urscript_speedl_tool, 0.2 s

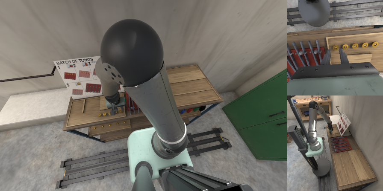R -169 622 278, 1 100 0, -98 1 -19, 28. Base. Camera 686, 0 85 53, 100 0 0

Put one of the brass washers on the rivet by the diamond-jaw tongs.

speedl(in_tool([0.006, 0.019, 0.030, 0.00, 0.00, 0.00]), a=5)
rq_move(190)
set_base([0.000, 0.000, 0.00])
